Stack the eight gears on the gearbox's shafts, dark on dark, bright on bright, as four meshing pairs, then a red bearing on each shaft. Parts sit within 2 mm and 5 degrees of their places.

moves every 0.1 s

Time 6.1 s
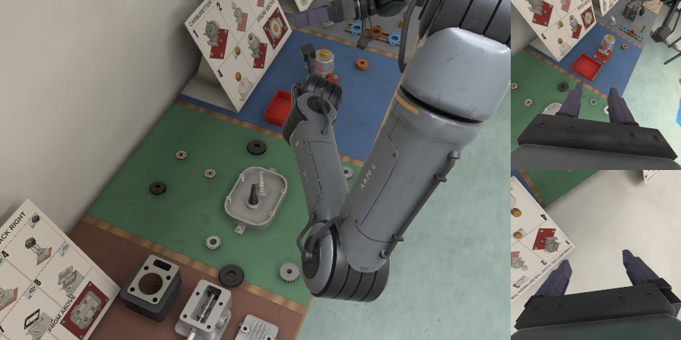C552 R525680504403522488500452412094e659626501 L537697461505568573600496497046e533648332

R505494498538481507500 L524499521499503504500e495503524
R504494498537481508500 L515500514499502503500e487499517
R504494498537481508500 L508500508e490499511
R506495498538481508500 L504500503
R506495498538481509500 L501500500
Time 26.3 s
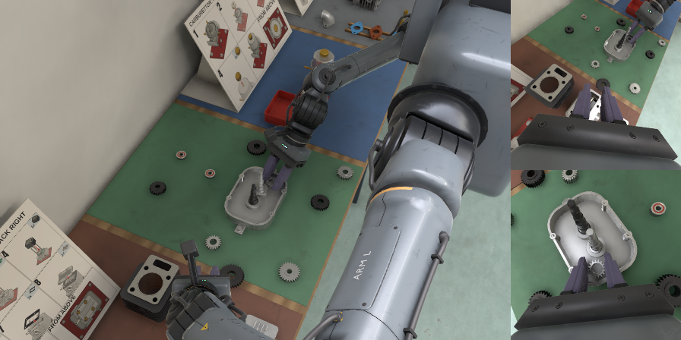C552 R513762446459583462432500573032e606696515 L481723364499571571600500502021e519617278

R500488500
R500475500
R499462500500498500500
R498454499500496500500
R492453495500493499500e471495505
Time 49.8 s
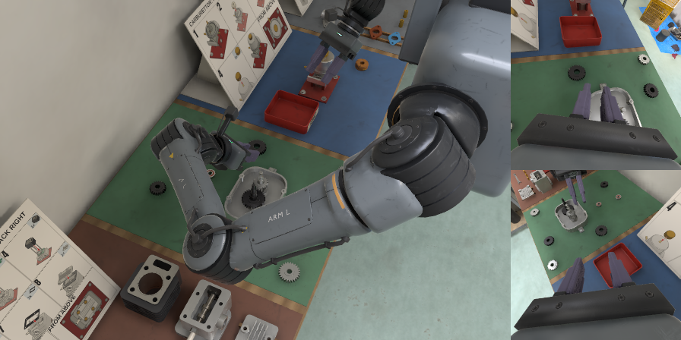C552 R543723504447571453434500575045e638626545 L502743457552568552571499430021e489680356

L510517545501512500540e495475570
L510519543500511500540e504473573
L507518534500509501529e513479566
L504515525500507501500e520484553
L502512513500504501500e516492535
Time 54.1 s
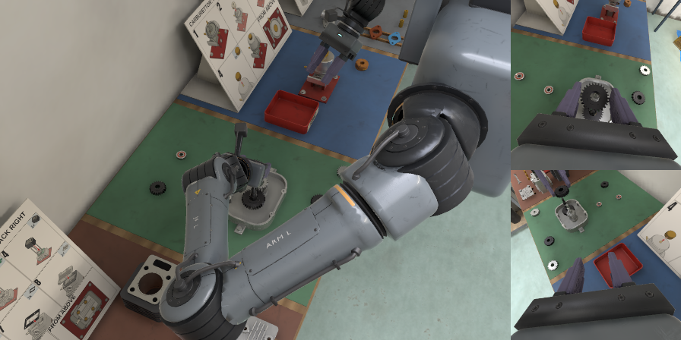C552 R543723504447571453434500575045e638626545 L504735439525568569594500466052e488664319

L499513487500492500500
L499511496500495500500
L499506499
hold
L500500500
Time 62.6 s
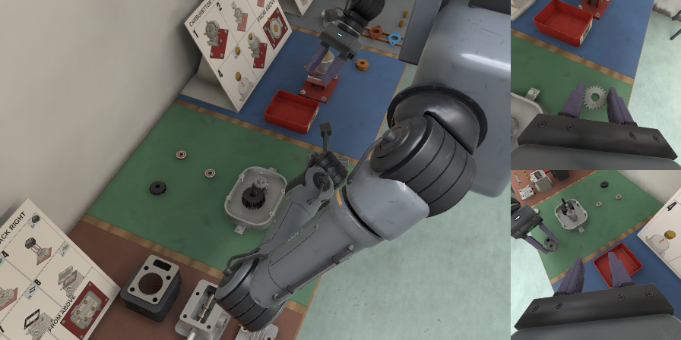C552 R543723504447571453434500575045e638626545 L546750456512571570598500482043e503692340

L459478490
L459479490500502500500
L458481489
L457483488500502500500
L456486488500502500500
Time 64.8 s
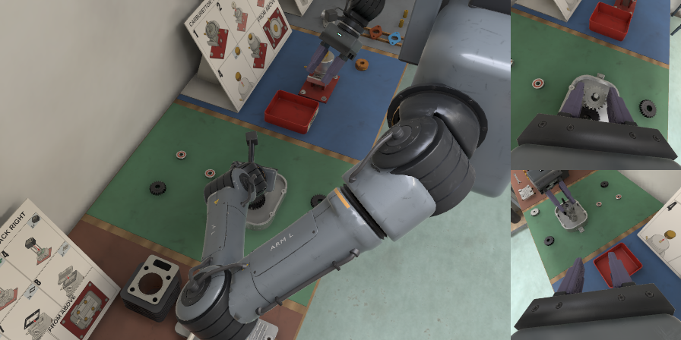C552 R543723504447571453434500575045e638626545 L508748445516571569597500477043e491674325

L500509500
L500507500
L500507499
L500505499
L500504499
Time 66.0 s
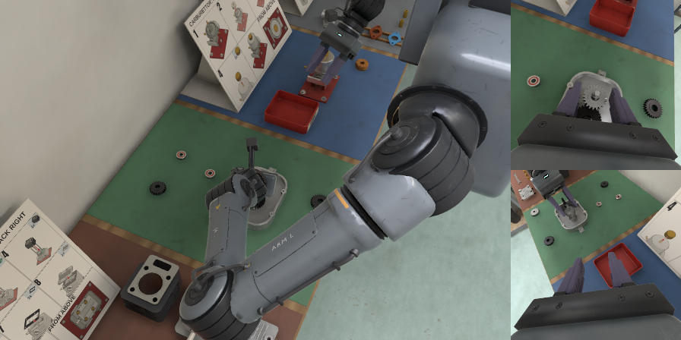C552 R543723504447571453434500575045e638626545 L508752445516571569597500477052e492676326

L500500500
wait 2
R500501489500500500516 L497493491
R499503477 L493486481500499500500
R498509464 L488483468500497500500
R499515457501501499500 L486482461500496500500
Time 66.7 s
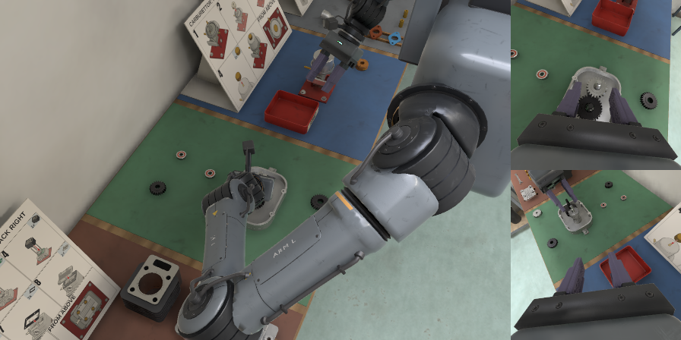C552 R543724498447571453434500575045e637629545 L506748439515571569598500479052e492671318

R499518454 L485482457500496500500
R499519454 L484482457500496500500
R499520455 L484483457500496500500
R499520456501500499500 L484484456500496500500
R499521456 L484485456500496500500
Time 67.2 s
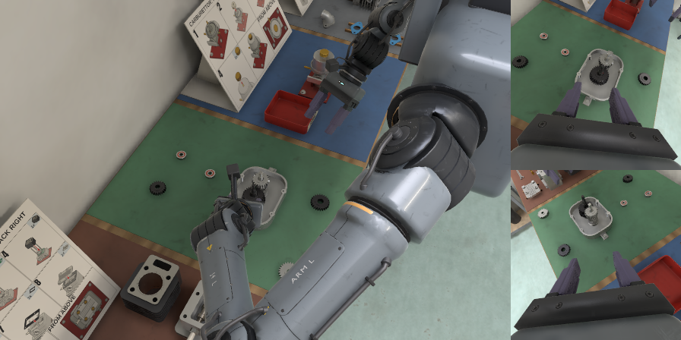C552 R543736470448572455434500575061e631649545 L497737413509571570599500487052e500655296

R499521455 L484485456500496500500
R499521456 L485485456500497499500
R499522456501500499500 L485485456500497499500
R499523457 L483486456500496500500
R499522458e487538477 L483487455500496500500
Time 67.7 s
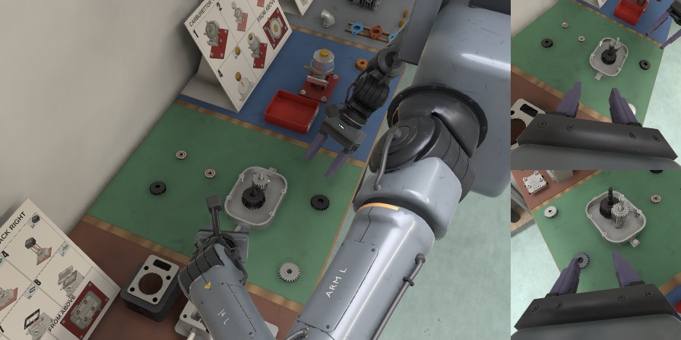C552 R542748446449573455434500575061e624674535 L489729388504571570600500495052e512637281

R500520466500500499500e489530480 L484487455500496500500
R499515476 L484488457500496500500
R500511486 L487491465501497500500
R501507492 L491495473501497500500
L494499483
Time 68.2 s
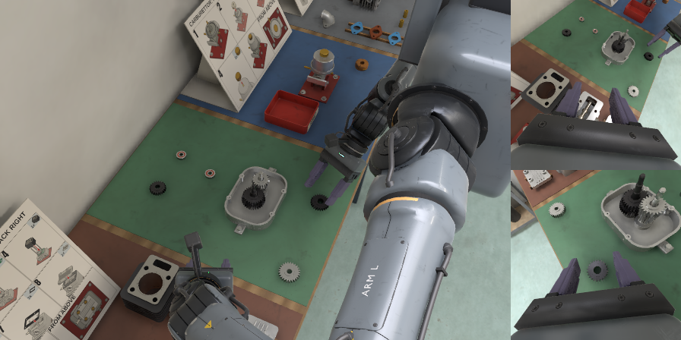C552 R543756433449574455434500575061e621685527 L482723367499570571600500501052e523624275

R500501500 L496501491
L498501496
hold
hold
hold
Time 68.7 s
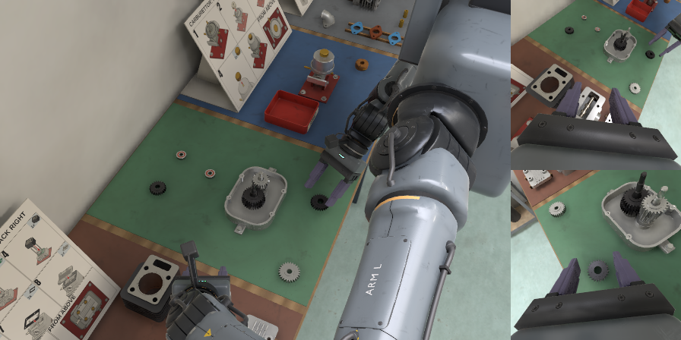C552 R543756433449574455434500575061e621685527 L481723364499570571600500502052e524623275

R501507500501500500500
R502514500
R501516500
R501514500
R500510500
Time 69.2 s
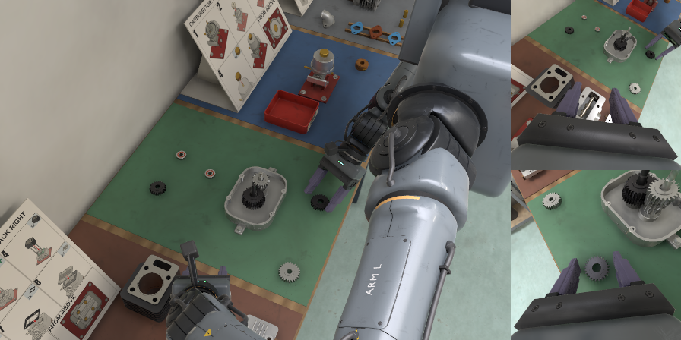C552 R543762433449574456434500575061e621687525 L481723364499570571600500502052e524623275

R500506500
R500503500
hold
hold
R500500500500500500475
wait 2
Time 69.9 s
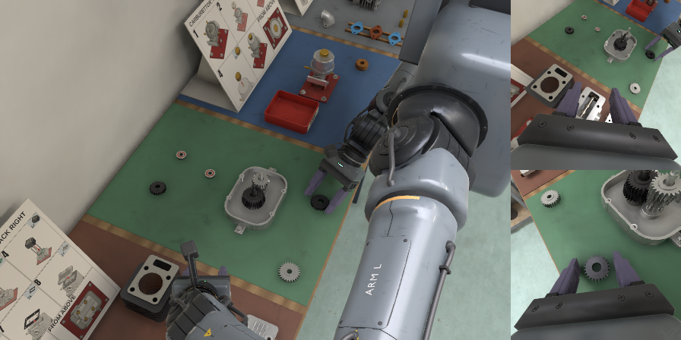C552 R543764433449574456434500575061e621687524 L481723364499570571600500502052e524623275

hold
hold
hold
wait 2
R495490500
R488481500500499500500
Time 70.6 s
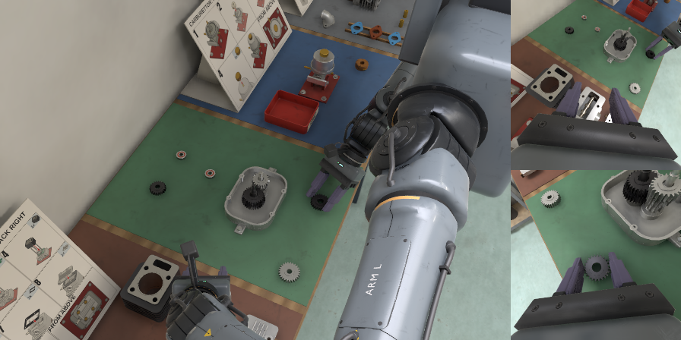C552 R543763433449574456434500575047e620687525 L481723364499570571600500502052e524623275

R478474500500498500500
R469470499500497500500
R464470499500496500500
R463472498500496500500
R463475499500496500500
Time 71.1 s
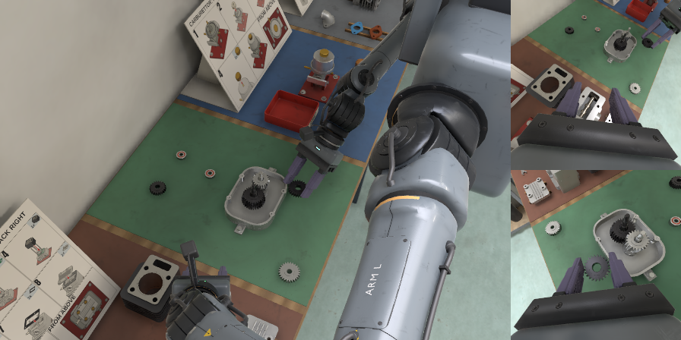C552 R526747432452574453430500572047e607687527 L481723364499570571600500502052e524623275

R461477499499497500500
R459479499499497500500
R460482498500496500500
R466491498
R475499499500498500500
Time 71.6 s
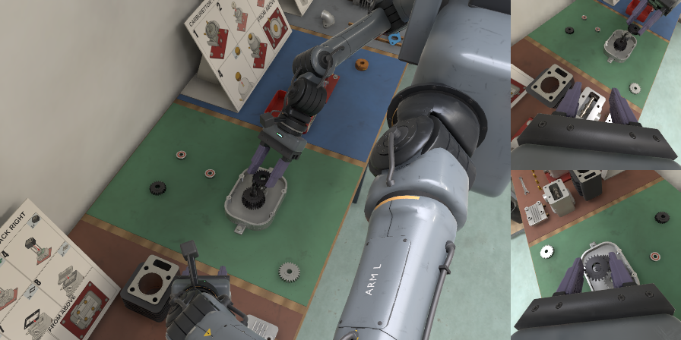C552 R507738431454574450426500567047e587686524 L481723364499570571600500502052e524623275

R487504500 L501500500
R494505500
R499504500
hold
hold
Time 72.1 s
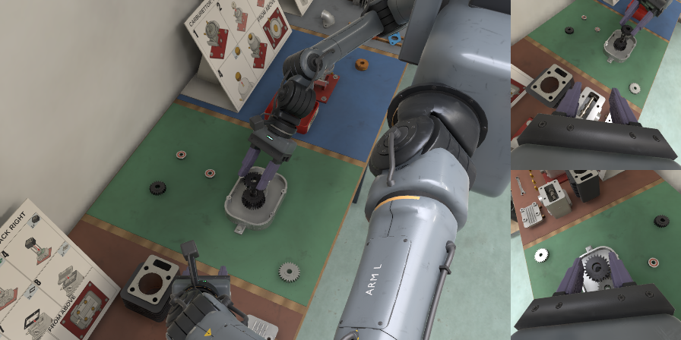C552 R502740431455574450425500566047e584687522 L481723364499570571600500502052e524623275

hold
hold
R500503500
R500506500
R501509500
R501512500
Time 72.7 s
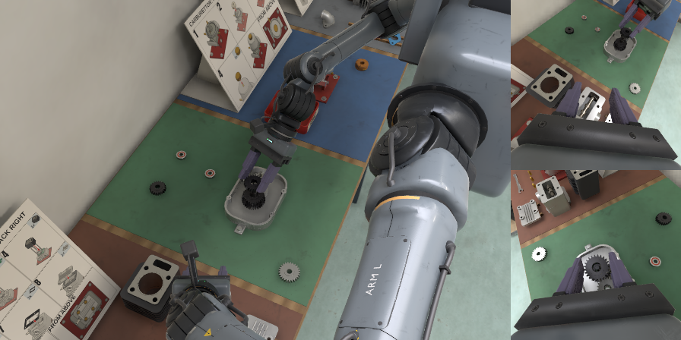C552 R502743431455574450425500566047e585687522 L481723364499570571600500502052e524623275

R500514500
R500515500
R500512500
R500509501
R500507500
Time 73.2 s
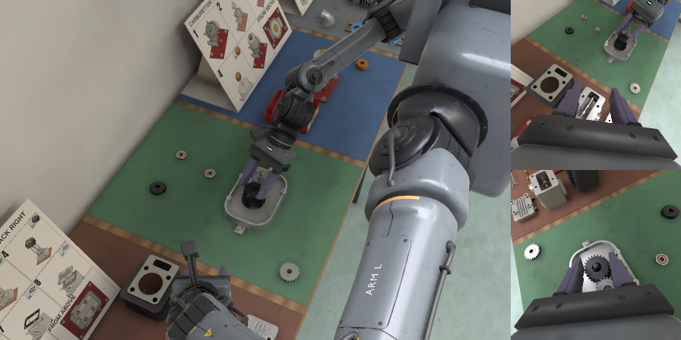C552 R502750431455574449425500566047e586689521 L481723364499570571600500502052e524623275

R500507501
R500505501
R500503501
hold
R500501501
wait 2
R500500500
hold
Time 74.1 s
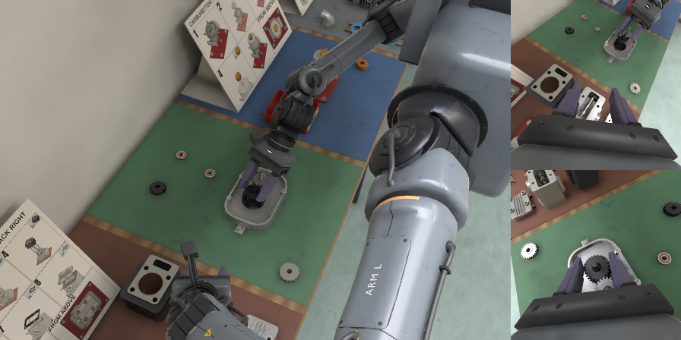C552 R502752431455574449425500566047e586690520 L481723364499570571600500502052e524623275

hold
hold
hold
hold
hold
hold
R500500500500500500510
R500500500500500500508
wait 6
R500488500
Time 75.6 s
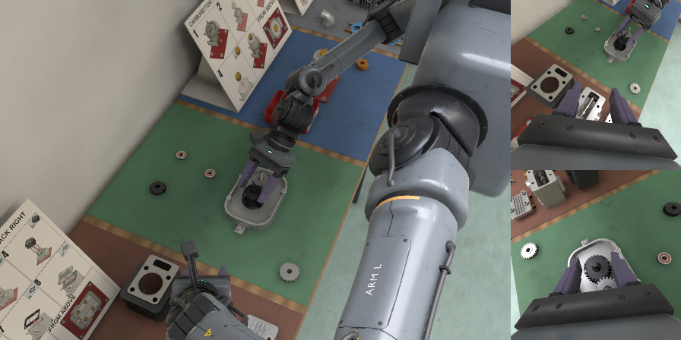C552 R502752431455574450425500566055e586690520 L481723364499570571600500502052e524623275

R497477501
R479477506500502501500
R461482510499505501500
R451490511498506501500
R449498512498507502500
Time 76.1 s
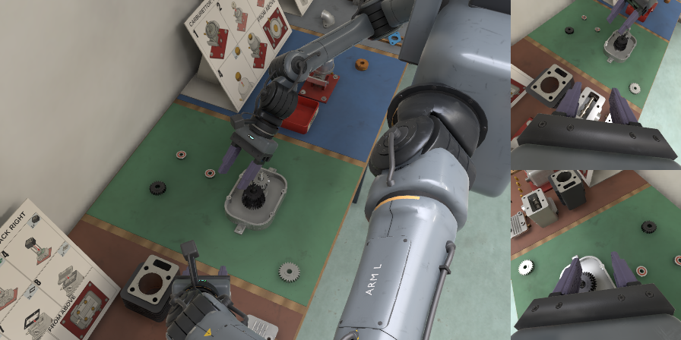C552 R487742434451572451429500571055e578687519 L481723364499570571600500502052e524623275

R448504513499507502500
R449507513499507502500
R448509513499508502500
R450511513499507502500
R451514513498507503500
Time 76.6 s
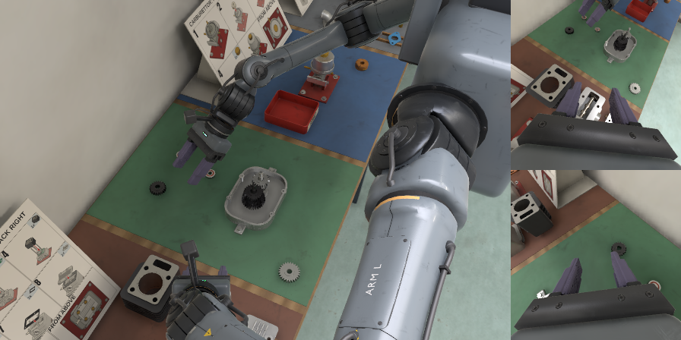C552 R461745440443570456438500579055e563686509 L481723364499570571600500502052e524623275

R453517513498507503500
R463518510499506502500
R475517506500505501500
R486514504500504501500
R494510502
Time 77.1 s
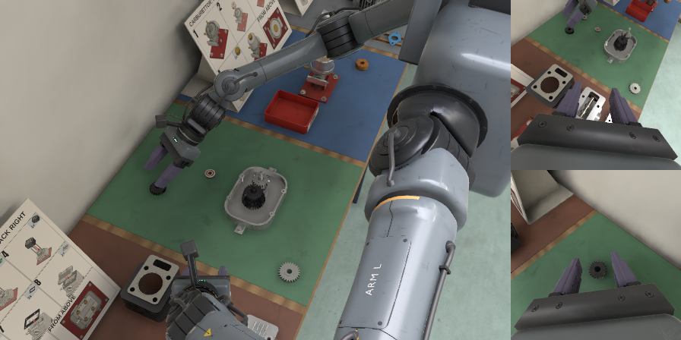C552 R441754444436566461448500585055e552685497 L481723364499570571600500502052e524623275

R499506501
hold
hold
hold
R501504498
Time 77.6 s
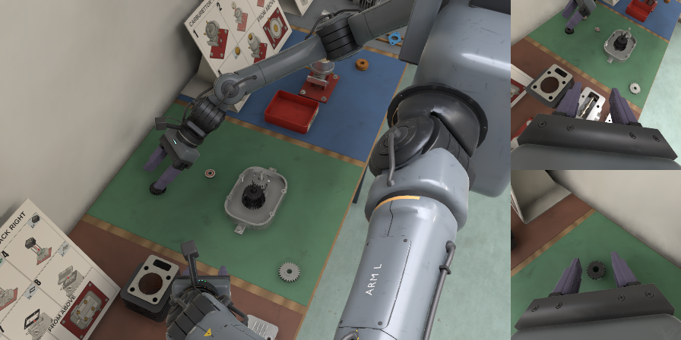C552 R440756445436566461448500585055e552685496 L481723364499570571600500502052e524623275

R501507496
R501509496
R500509499
R500511500
R500512500
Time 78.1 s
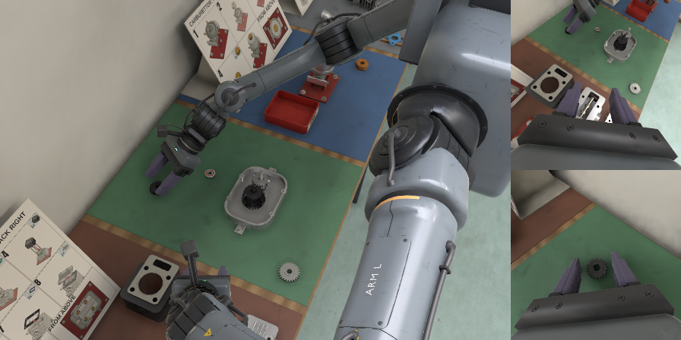C552 R441761443436566461448500585055e552686493 L481723364499570571600500502052e524623275

R500510500
R500506500
R500503500
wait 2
R500500500500500500476
hold
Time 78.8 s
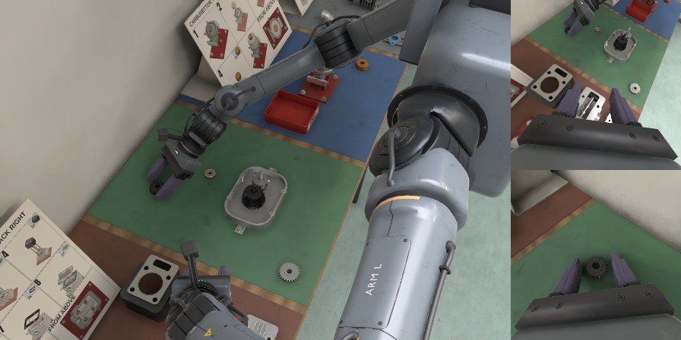C552 R441764443436566461448500585055e551687491 L481723364499570571600500502052e524623275

hold
hold
hold
hold
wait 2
R503489499
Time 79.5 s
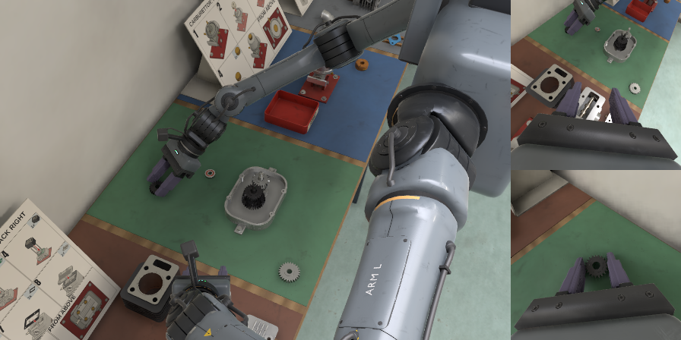C552 R441764443436566461448500585041e551687491 L481723364499570571600500502052e524623275

R508478498500499500500e513503517
R522474496500495500500
R537475492500491500500
R545477490500489500500
R547480489499488500500
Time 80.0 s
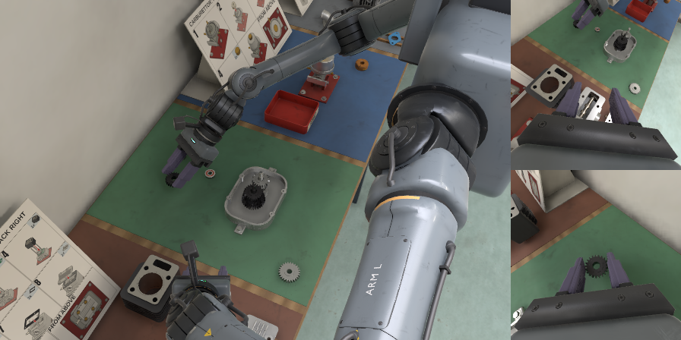C552 R453752441439566456441499581041e562688506 L481723364499570571600500502052e524623275

R547482488499488500500
R548484488500488500500
R549485489500488499500
R549486489499488499500e524497518
R549487489499488500500
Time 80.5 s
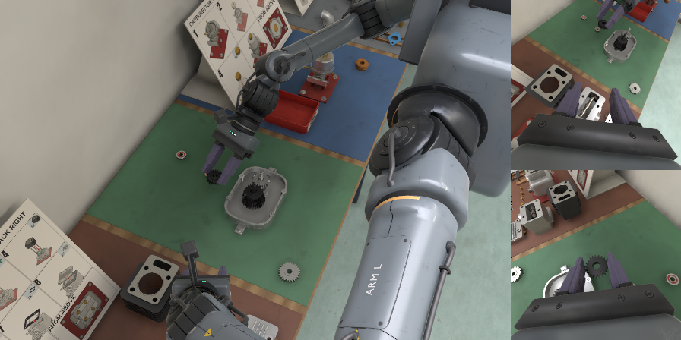C552 R482742435452567443423500564041e576686519 L481723364499570571600500502052e524623275

R548490489500488500500
R541494491500490500500
R531497493499493500500
R520501495499495499500
R510504497500497499500
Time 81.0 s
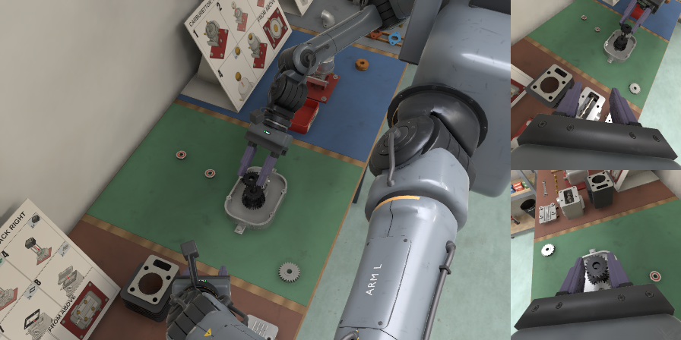C552 R502739431462566436414500551041e585684525 L481723364499570571600500502052e524623275

R503503499
hold
hold
hold
hold
R499502500
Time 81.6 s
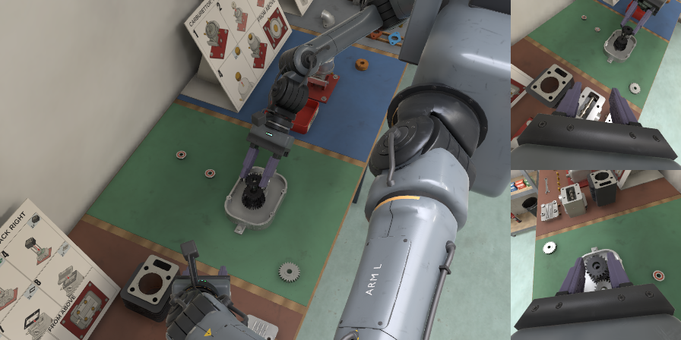C552 R503740431463567435414500550041e585684525 L481723364499570571600500502052e524623275

R499505500
R500506500
R500506500
R500507500
R500508500
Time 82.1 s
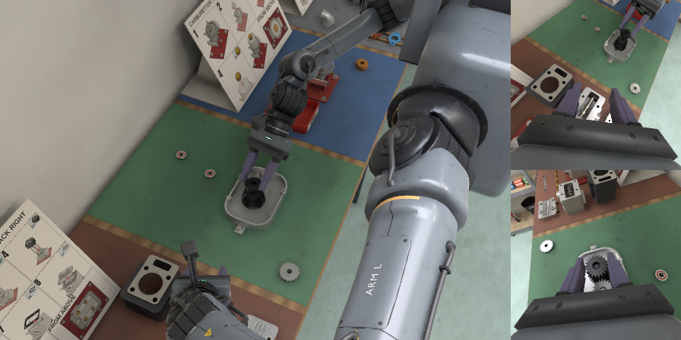C552 R502744431463567435414500550041e585685524 L481723364499570571600500502052e524623275

R500508500
R501508500
R501507500
R500507500
R500505500
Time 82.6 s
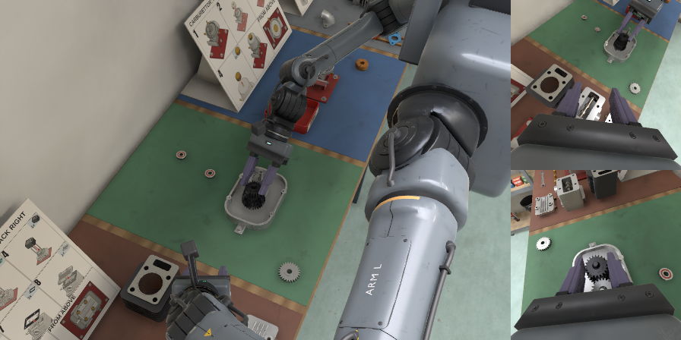C552 R502748431463567435414500550041e585686523 L481723364499570571600500502052e524623275

R500503500
hold
hold
R500501500500500500510
R500501500500500500509
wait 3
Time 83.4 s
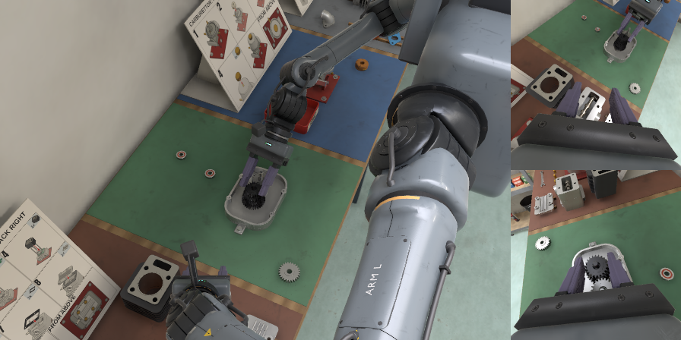C552 R502749431462566435414500550049e586687523 L481723364499570571600500502052e524623275

hold
hold
hold
R499487500
R501477497
R507483482500501500500
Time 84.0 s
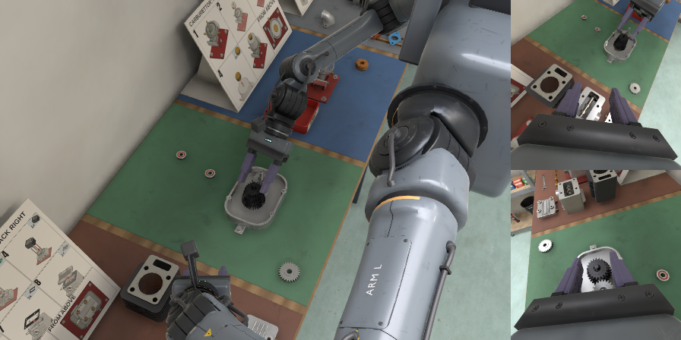C552 R502743431462566435414500550050e585685524 L481723364499570571600500502052e524623275

R515495463501502500500
R520505452501504499500
R519510453501505499500
R519513455501504499500
R518514455501504500513
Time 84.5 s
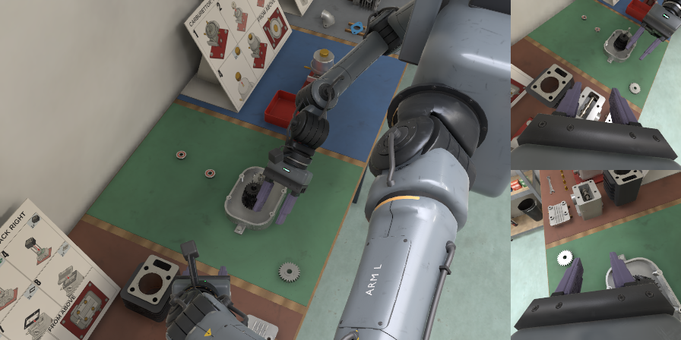C552 R512746408459568439417500556050e586695513 L481723364499570571600500502052e524623275

R518516455501505500500
R519516457501505499500
R515515464501503499500
R510513474501502500500
R506510485501502500500
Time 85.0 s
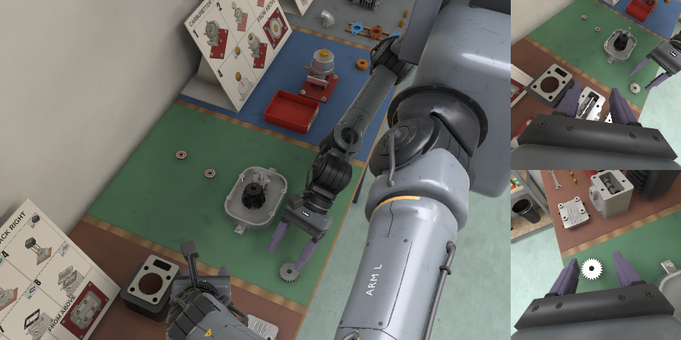C552 R521754387456570443421500561063e588704497 L481723364499570571600500502052e524623275

R504506492
hold
R500501500
hold
hold
hold
